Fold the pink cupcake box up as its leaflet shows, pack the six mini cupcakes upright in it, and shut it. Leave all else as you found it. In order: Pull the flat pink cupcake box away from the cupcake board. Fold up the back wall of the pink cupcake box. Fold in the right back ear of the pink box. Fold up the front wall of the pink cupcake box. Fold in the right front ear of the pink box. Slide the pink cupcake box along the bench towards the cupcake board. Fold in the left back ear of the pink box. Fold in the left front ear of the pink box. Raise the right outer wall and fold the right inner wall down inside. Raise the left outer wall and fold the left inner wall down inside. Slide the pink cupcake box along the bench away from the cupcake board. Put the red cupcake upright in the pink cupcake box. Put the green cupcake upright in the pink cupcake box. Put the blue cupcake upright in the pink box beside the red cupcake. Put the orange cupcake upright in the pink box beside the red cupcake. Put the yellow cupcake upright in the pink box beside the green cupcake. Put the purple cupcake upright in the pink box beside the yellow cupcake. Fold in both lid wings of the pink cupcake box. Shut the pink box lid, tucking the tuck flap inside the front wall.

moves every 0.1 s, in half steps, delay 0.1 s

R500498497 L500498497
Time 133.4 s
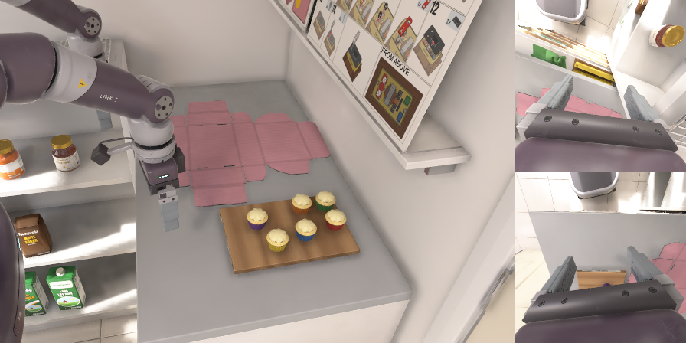C539 R459639395500600500458500591094e423548346 L408640475499600500459500591094e377544426

R500494497 L500494497
R500484497e500486500 L498484499e500486500
R497470497e500470500 L498468499e500470500
R497458497e500460500 L498456496e500460500
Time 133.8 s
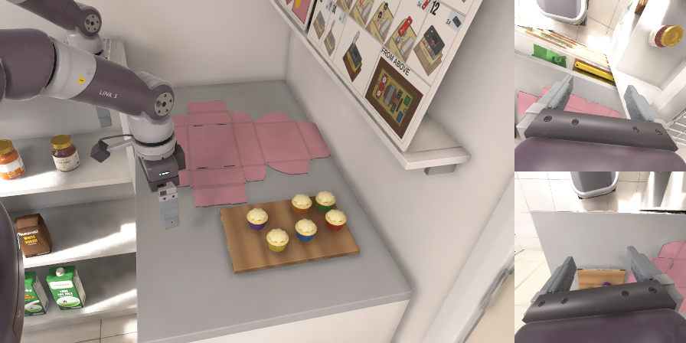C539 R459637395500600500458500591094e423547346 L408637475499600500459500591094e376543426

R500448497e498456499 L498448496e498456496
R500448497e498456499 L500448497e498456499
R500454497e498458499 L500452497e500458500
R498460499e500460500 L500460497e502460501
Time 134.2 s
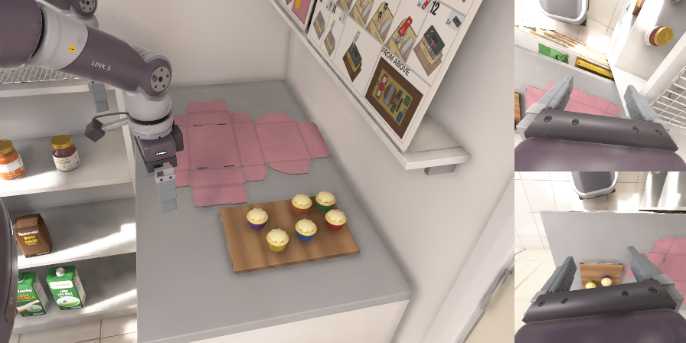C539 R459626395500600500458500591094e422538346 L409627475499600500459500591094e376534426

R498458499e500460500 L498458499e500460500
R498458496e500458500 L497456497e498460499
R498458496e500460500 L498458496e500458500
R500458497e500460500 L498458496e502458501
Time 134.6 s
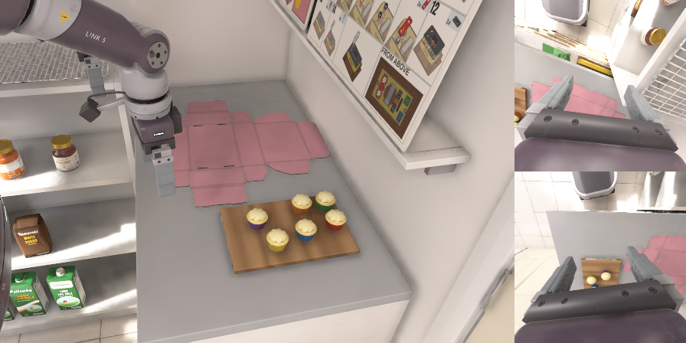C539 R459617395500600500458500591094e422529346 L408618475499600500459500591094e376525426

R500460497e502460501 L500460497e502460501
R500460497e502460501 L498458499e500460500
R497462497e500460500 L498460499e500460500
R497468497e503462503 L498468496e502462504
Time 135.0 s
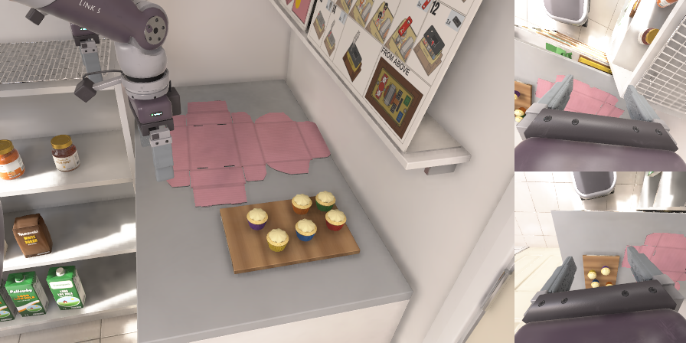C539 R459609395500600500458500591094e422520346 L409609475499600500459500591094e376516426

R498482496e503476503 L498484496e503476505
hold
hold
hold
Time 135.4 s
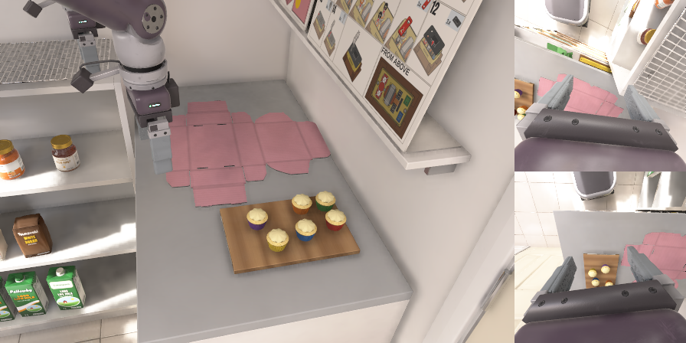C539 R459606394499600500458500591094e423515346 L408606475499600500459500591094e377511427

hold
hold
B502503501
B506512503
B511524506
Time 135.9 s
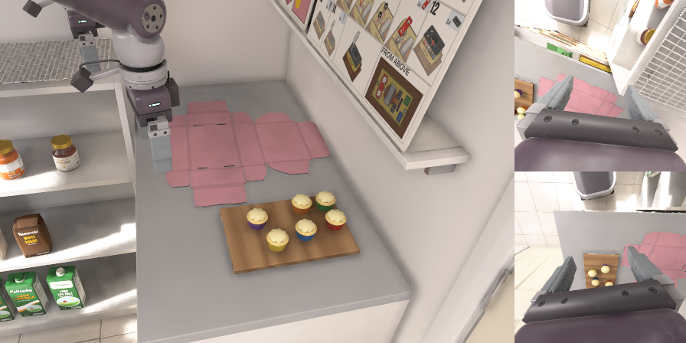C539 R459606395500600500458500591094e423515347 L408606475499600500459500591094e377511427

B516535508
B520544510
L498502509 B523551512
B525556514
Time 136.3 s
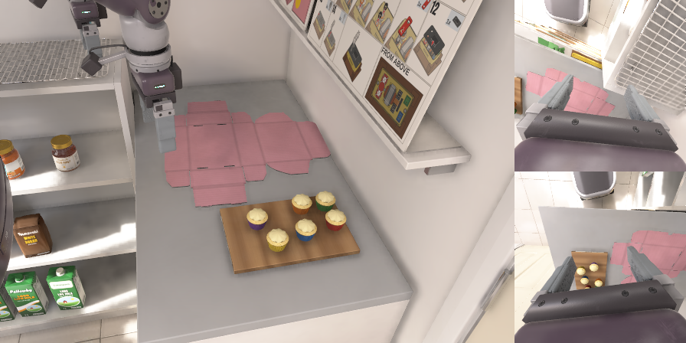C539 R458606412500600500456500590094e423515364 L406606492499600500457500590094e375511443

R499498499 B526558514
B525556514
B524552513
B521547511
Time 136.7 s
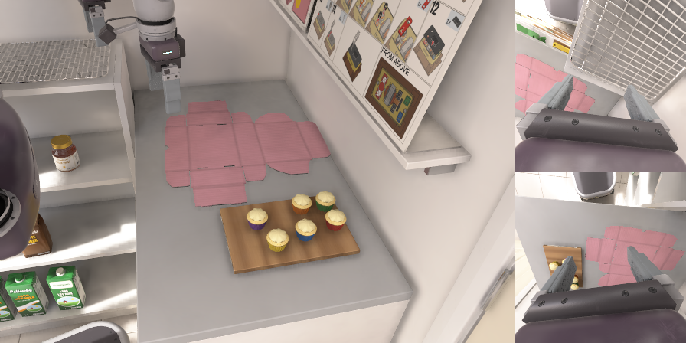C539 R455606444500600500452500588094e422515393 L399606521499600499453500588094e371511470

B517539509
B513529507
B508517505
hold
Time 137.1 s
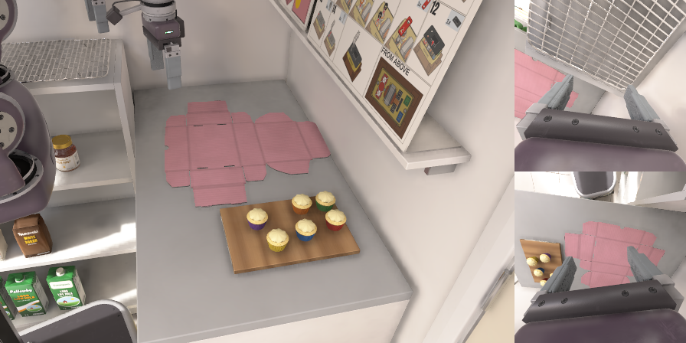C539 R452606466500600499450500586094e420514413 L394607541499600499450500587094e367510488

hold
hold
hold
hold
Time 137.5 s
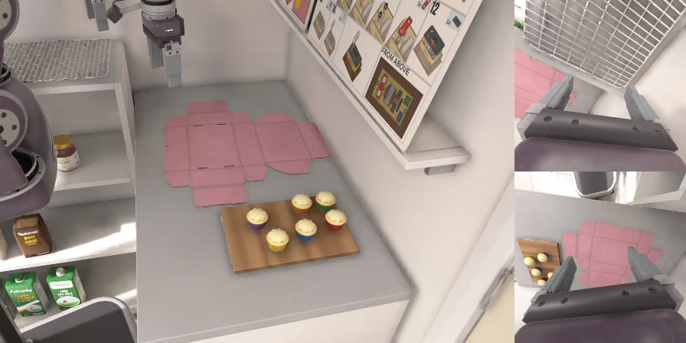C539 R452606466500600500449500586094e420514415 L394606541499600500450500587094e367510490

hold
hold
hold
hold
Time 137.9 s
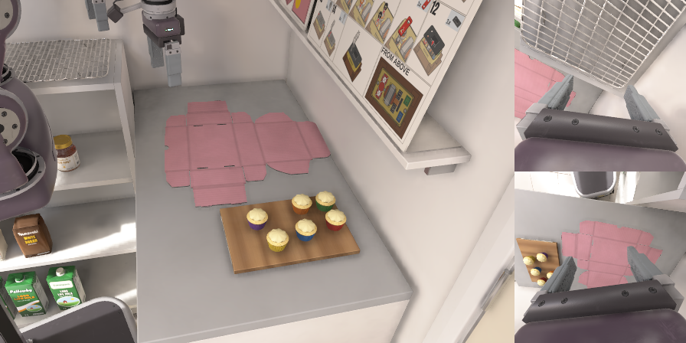C539 R452606468500600499449500586094e421515416 L394606543499600499450500587094e367511491

hold
R538524500503506494500 L540516487504502496500
R576550502505510490500 L581534475510504490497
R593560500506512489500 L600542469512506489500
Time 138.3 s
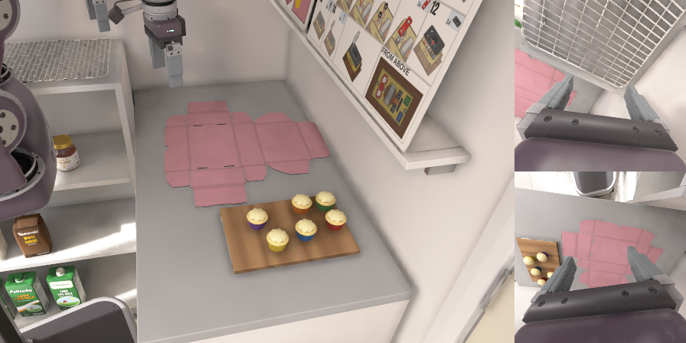C539 R455608467501600501451500587094e422516416 L397607541500600501450499587094e368511491

R595560498506512489500 L603542466513506488500
R591558500507512487500 L600540466512506486500
R588558500507512487500 L597538466510506485496
R588556500507512487500 L596538467509506483500
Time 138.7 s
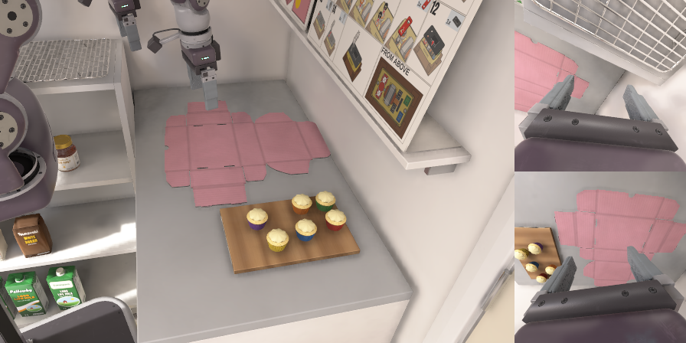C539 R475621468509600504459500591094e433524422 L419617535508599510454495589091e377514490

R591558500507514487500 L599540467508506482500
R593558500506514486500 L601540467508506482500
R593558500506512486500 L600540466506506483497
R591558500509512486500 L600540466505508482500
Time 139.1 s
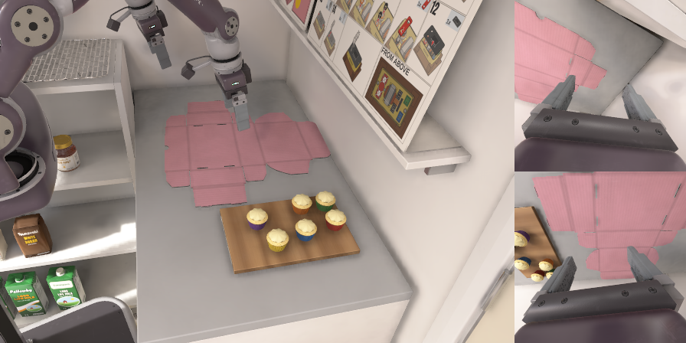C539 R494634469517598507468499595094e445536425 L440626529520597515457494590087e389520490

R591558500509512486500 L600538466506508480500
R591556500506512486500 L599538464506508480500
R592556501506512486500 L599538464503508480496
R592558501507512487500 L600540466503508480500
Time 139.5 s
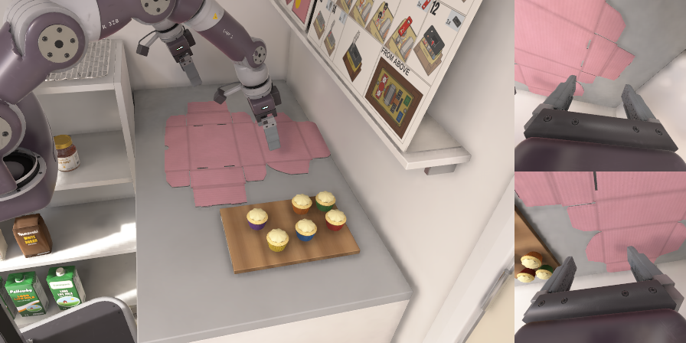C539 R514647469526596510476497597094e455551427 L462635522532593518462495592084e401530489

R585554499507512487500 L600538466503508480500
R551532499505508490500 L600538463502508482500
R517508498 L599538465503508483497
L597536463505508482500
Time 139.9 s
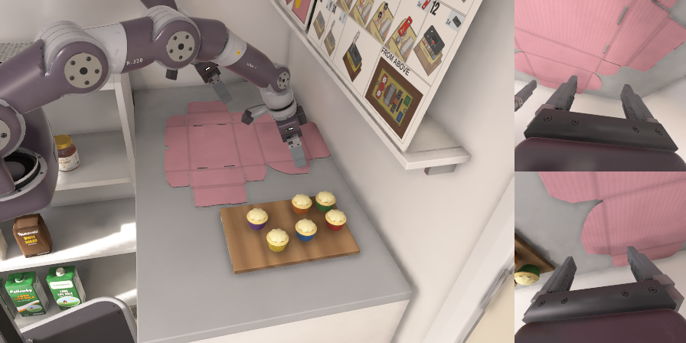C539 R531658469533594511484494598094e463568427 L484644516545588517466498594080e413542487

L597536463503508480500
L600538463503510480500
L594536466505510482500
L557520476502506487500
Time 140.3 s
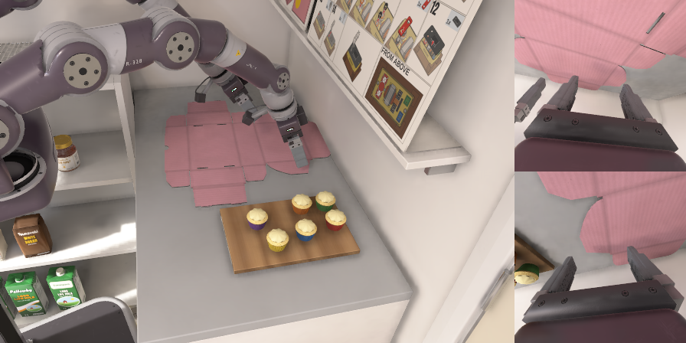C539 R531658469534593511484494599094e463568427 L505653509556581517472500596077e423559484

L517504489500502494497
L500496494500500497497
hold
hold
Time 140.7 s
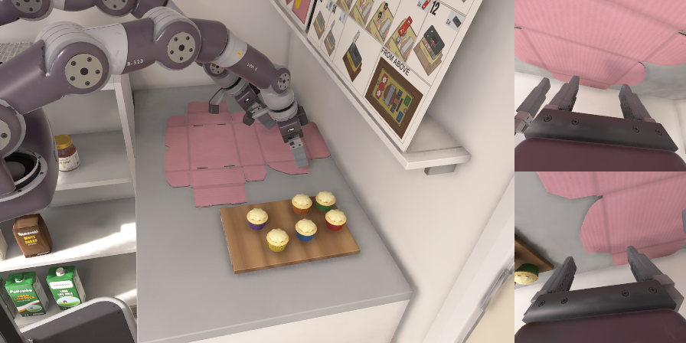C539 R531658469534593511484494599094e463568427 L513656506561578516475500597074e426565483

hold
hold
hold
L496496498
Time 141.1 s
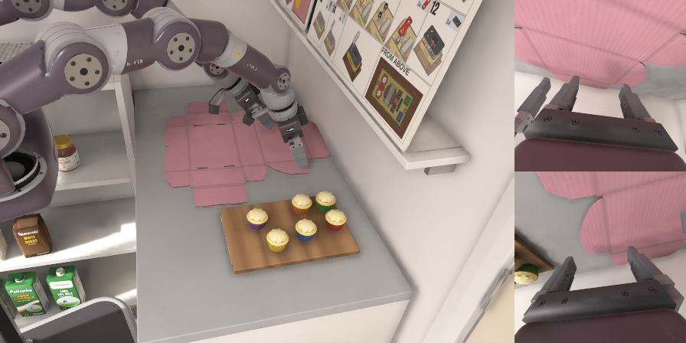C539 R531658469534593511484494599094e463569427 L513656506561578516475500597074e426566483

R494496500 L496494498
hold
hold
hold
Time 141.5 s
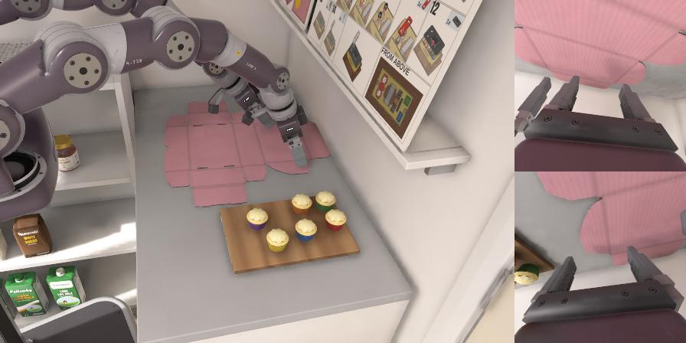C539 R531658469534593511484494599094e463568427 L513656506561578516475500597074e426565483

R493526501500502500500 L499534501
R490552504500504500500 L500566503
R493554504 L500564503
R497536503 L499540501
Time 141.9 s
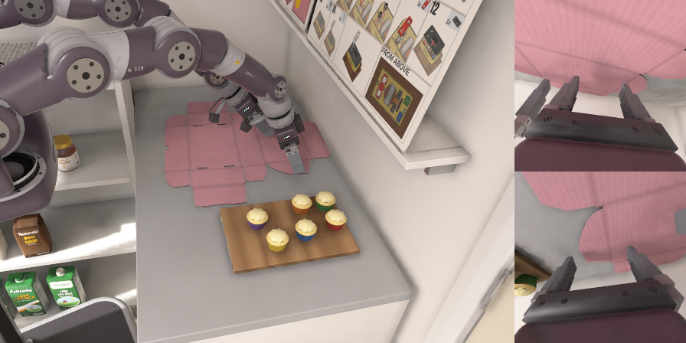C539 R530665470534593511486494599094e463573428 L513665506560578516475500597074e427571483

R496516501 L497516500
hold
R496504498 L496506498
hold
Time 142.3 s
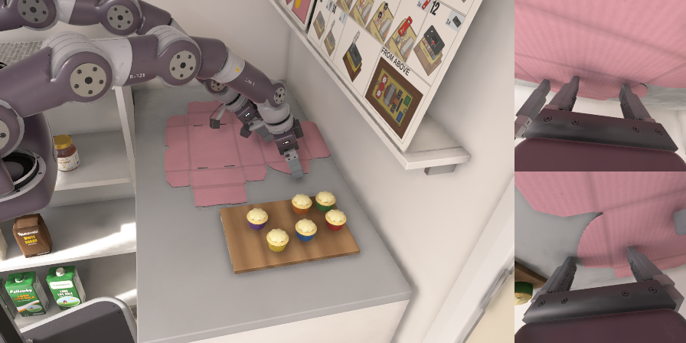C539 R530668470535593510485494599094e463577429 L513668507561577516475500597074e427576483

hold
R496500507501502501500 L496510498
R494496517 L496512498
R495496521503502500500
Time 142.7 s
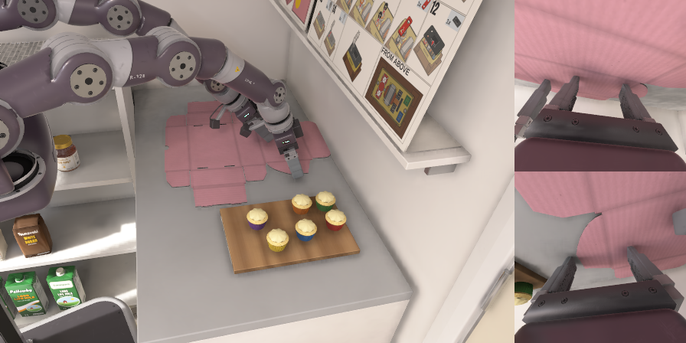C539 R530668471535593510486494599094e463578429 L513668507562577516475500597074e427576483

R497496517
R498490513
R497484511
R495478513
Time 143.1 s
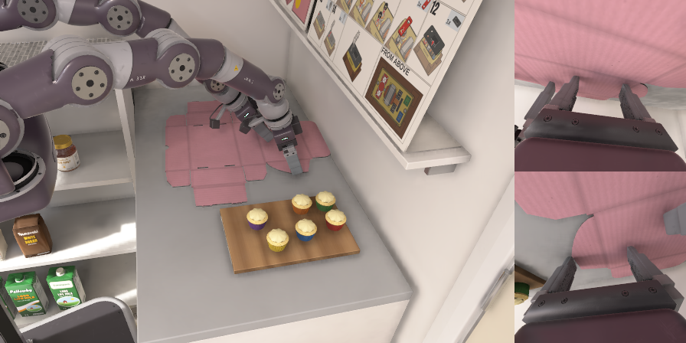C539 R530667474535593510487494599094e462579430 L513668507562577517475500597074e427576484

R495474515
R495470518
R495472518
R497488497507500502500
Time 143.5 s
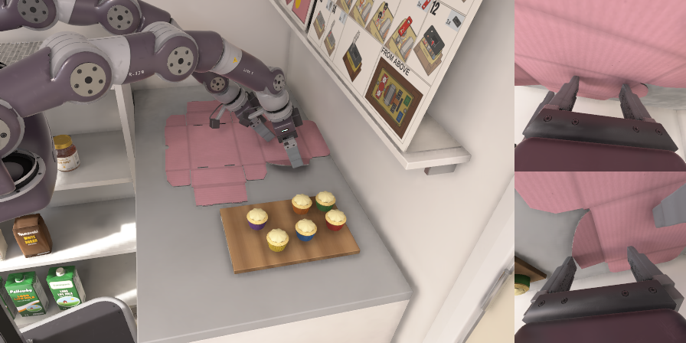C539 R529662475535593510487495599094e461576431 L513668507562577517474499597074e427576484

R499506476513500502500
R502522473516500502500
R502528484517500503500
R500516503517500506500
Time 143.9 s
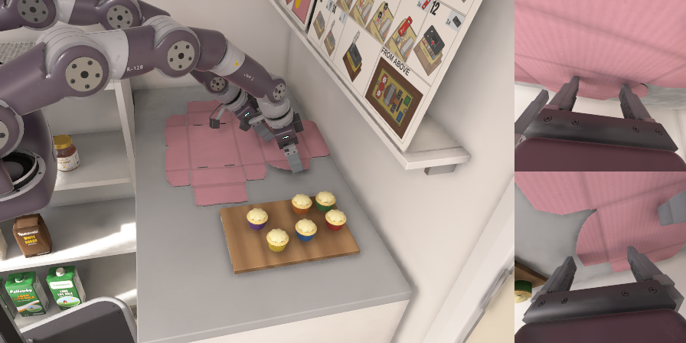C539 R530664472534592518487486598094e463572428 L513668507562577517474500597074e427576484

R497498517517500506496
R497484514517500506500
R498478504515498507487
R498474507517498509500
